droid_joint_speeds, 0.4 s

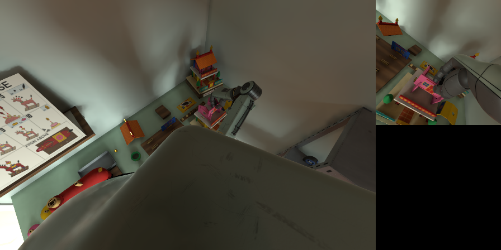R joints 100 32 82 40 -99 -65, 114 -603 217, 6 -3 -100, 92 -39 7, 0, tips 19 46 148, 30 64 149, 8 65 149, -14 52 67. Torso joints 675. Base. Head -66 61. Camera 57 -60 909, 20 -44 -87, -91 -41 0

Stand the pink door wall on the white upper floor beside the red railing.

[0.00, -0.02, -0.04, -0.01, 0.05, -0.04, 1.00, 0.000, 0.000, 0.000, 0.000, 0.000, 0.000, 0.000, 0.000, 0.000, 0.000, 0.000, 0.000, 0.000, 0.000, 0.000, 0.000, 0.00, 0.00]
